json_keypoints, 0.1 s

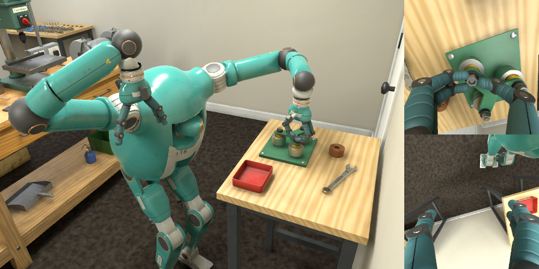R 280 -299 1161, 0 0 -100, 0 100 0, 126, tips 0 -75 146, 12 74 147, -12 74 147. L 471 257 936, -1 1 -100, -99 11 1, 13, tips 0 18 129, 12 -13 131, -12 -11 130. Base. Camera 957 -748 1591, -61 62 -50, 73 68 -5
{"right": {"points": [280.2, -299.8, 1281.2, 280.5, -372.5, 1161.0, 280.5, -226.4, 1161.4], "thumb": [0.0, -74.9, 145.6], "index": [11.5, 73.6, 146.7], "middle": [-11.5, 73.6, 146.7]}, "left": {"points": [473.0, 256.3, 1055.8, 455.2, 258.9, 936.0, 487.5, 255.2, 935.5], "thumb": [0.0, 17.8, 129.0], "index": [11.5, -12.6, 131.0], "middle": [-11.5, -11.1, 130.1]}, "base": [0.0, 0.0, 0.000]}

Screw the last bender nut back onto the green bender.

{"right": {"points": [280.2, -299.8, 1281.0, 280.4, -372.6, 1160.8, 280.5, -226.5, 1161.2]}, "left": {"points": [472.5, 256.4, 1055.8, 451.8, 248.7, 935.9, 491.0, 265.3, 935.6], "thumb": [0.0, 22.8, 130.0], "index": [11.5, -19.6, 131.0], "middle": [-11.5, -18.1, 130.1]}, "base": [0.0, 0.1, 0.000]}
